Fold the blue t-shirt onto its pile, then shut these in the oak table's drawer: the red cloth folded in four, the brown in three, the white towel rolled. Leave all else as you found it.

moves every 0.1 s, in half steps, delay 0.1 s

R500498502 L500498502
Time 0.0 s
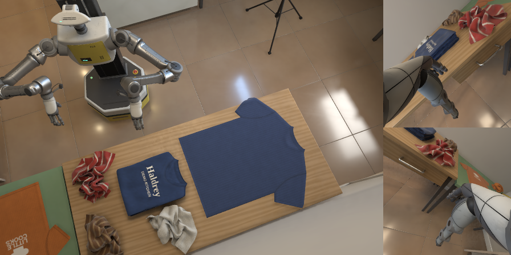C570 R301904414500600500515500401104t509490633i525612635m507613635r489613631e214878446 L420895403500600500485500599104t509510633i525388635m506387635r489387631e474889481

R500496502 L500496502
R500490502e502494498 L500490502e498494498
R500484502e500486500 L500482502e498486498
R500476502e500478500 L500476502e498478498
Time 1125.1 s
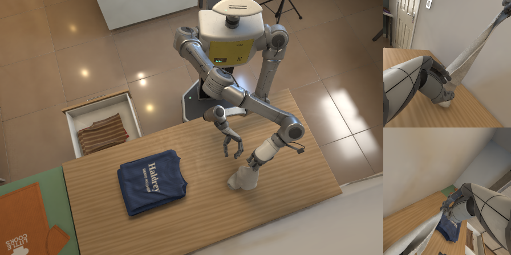C570 R569801312476595482423470444000t520557630i529560636m506549631r489552632e527753387 L554859337487549414401500515029t515472634i525427635m507426635r489426632e600876421

R485528510t501519489e488498497 L497518510504498500500
R483528510502500498500t501519489e483506490 L497518508504500500500
R481532508502500496500t501519489e481510490 L495520507504500498500e502500498
R481532506t501519489 L495520507504498498500e505498493
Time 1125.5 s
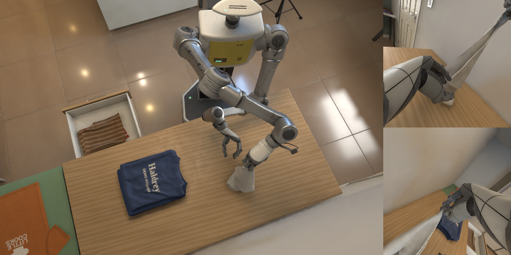C570 R565809313477596483423471443000t520557630i529560636m506549631r489552632e524750387 L553864339488551415401500514029t515472634i525427635m507426635r489426632e599877423

R483530506502500498500t501519489 L497518506506498499500
R485528508t501519489 L497518508
R483530510502500498500t501519489 L497520510504498500500e500500500
R485526508t501519489 L497516508504498500500e503496494
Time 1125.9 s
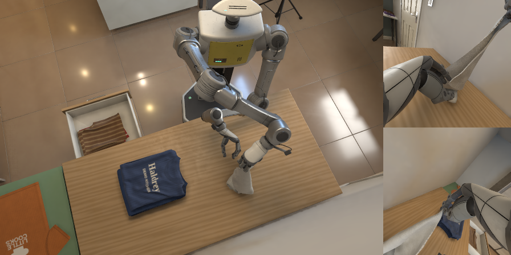C570 R562816314478596484423473442000t520557630i529560636m506549631r489552632e519752385 L552868340489554417401500513029t515472634i525427635m507426635r489426632e599877423

R491514505t501519489 L498508504
Rt501519489 L500502502
Rt501519489
Rt501519489
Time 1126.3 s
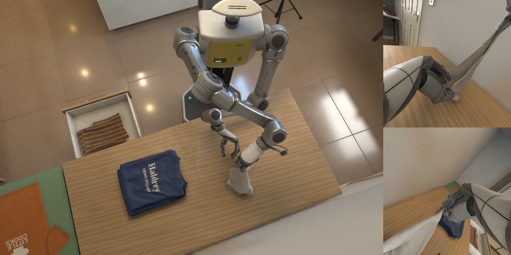C570 R560820315479597485423474442000t520557630i529560636m506549631r489552632e517753384 L552871341490556418401500512029t515472634i525427635m507426635r489426632e600877423

Rt501519489
Rt501519489
Rt501519489
R500498500t501519489
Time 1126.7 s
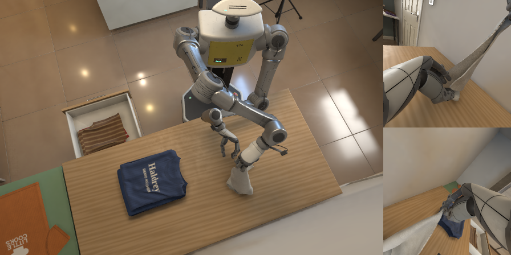C570 R560820315479597485423474442000t520557630i529560636m506549631r489552632e517753384 L552871341490556418401500512029t515472634i525427635m507426635r489426632e600877423

Rt501519489
Rt501519489
Rt501519489
Rt501519489
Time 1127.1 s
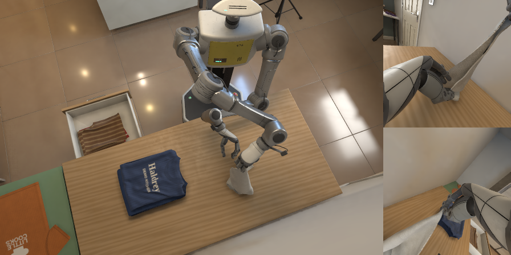C570 R560820314479597485423474442000t520557630i529560636m506549631r489552632e517753384 L552871341490556418401500512029t515472634i525427635m507426635r489426632e600877423

Rt501519489
Rt501519489
Rt501519489
Rt501519489
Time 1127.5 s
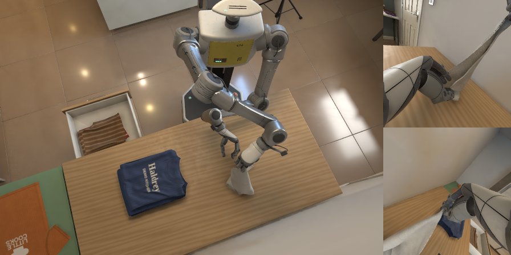C570 R560820314479597485423474442000t520557630i529560636m506549631r489552632e517753384 L552871341490556418401500512029t515472634i525427635m507426635r489426632e600877423

Rt501519489
Rt501519489
Rt501519489
Rt501519489
Rt501519489
Rt501519489
Rt501519489 Li500501500m500501500r500501500
Rt501519489 L504500502500506500500
Rt501519489 L510502503500514500500e519516522
Rt501519489 L516504504498518500500e529520530
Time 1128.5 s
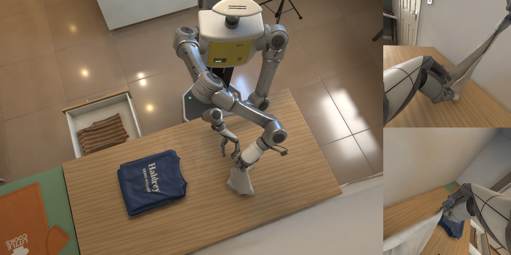C570 R560820314479597485423474442000t520557630i529560636m506549631r489552632e517753384 L552871341487556418401500515028t515472634i525427635m507427635r489427632e601877423

R500496504t501519489 L516504504496520500500
Rt501519489 L516506504498520502500
Rt501519489 L516506504498520502500
Rt501519489 L516504504498520500500
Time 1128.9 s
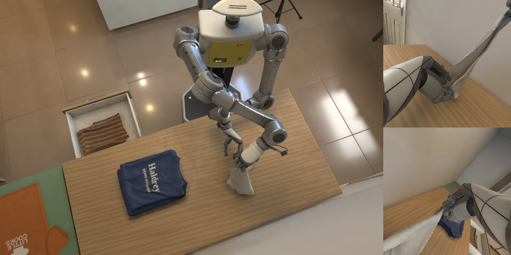C570 R560820315479597485423474442000t520557630i529560636m506549631r489552632e517753383 L555873341475555420405500530028t515472634i525428635m507427635r489427632e609881429

Rt501519489 L514504504498520500500
Rt501519489 L514504502498520502500
Rt501519489 L516504502498520502500e556498505
Rt501519489 L512502503498514500500
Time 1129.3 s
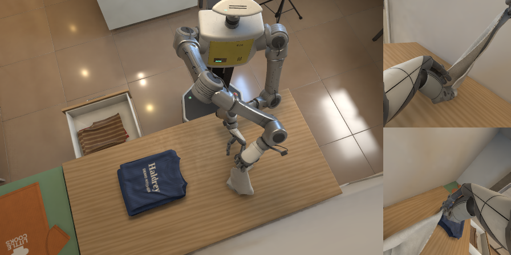C570 R560820315479597485423474442000t520557630i529560636m506549631r489552632e517753383 L558874341463554424410500544028t515472634i525428635m507427635r489427632e620882431

Rt501519489
Rt501519489 L498500502500502500500
Rt501519489
Rt501519489
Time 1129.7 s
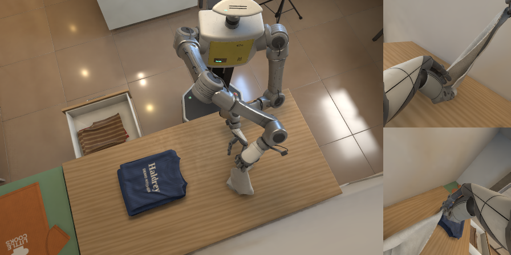C570 R560820315479597485423474442000t520557630i529560636m506549631r489552632e517753384 L559875341459553426412500548028t515472634i525428635m507427635r489427632e625882432

Rt501519489
Rt501519489
Rt501519489
Rt501519489
Rt501519489
Rt501519489
Rt501519489 L500500498
Rt501519489 L502508486500496500500
Rt501519489 L503514476502492498500
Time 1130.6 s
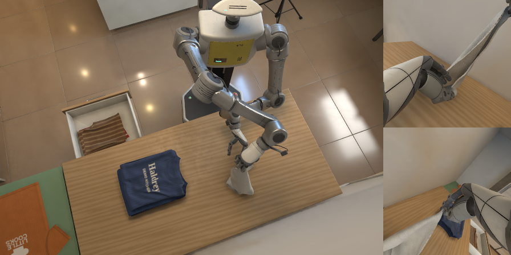C570 R560820315479597485423474442000t520557630i529560636m506549631r489552632e517753384 L559875341459553426412500548028t515472634i525428635m507427635r489427632e625882432

Rt501519489 L501516472502490498500
Rt501519489 L502516470502490498500
Rt501519489 L502516470502490498500e484490480
Rt501519489 L499514474502492498500
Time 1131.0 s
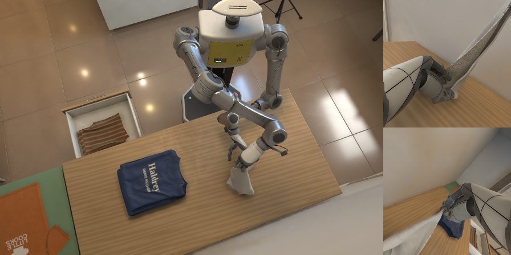C570 R560820314479597485423474442000t520557630i529560636m506549631r489552632e517753384 L560879334466555424409500541028t515472634i525428635m507427635r489427632e621881429

Rt501519489 L497514477
Rt501519489 L492512479
Rt501519489 L490510481
Rt501519489 L490510483
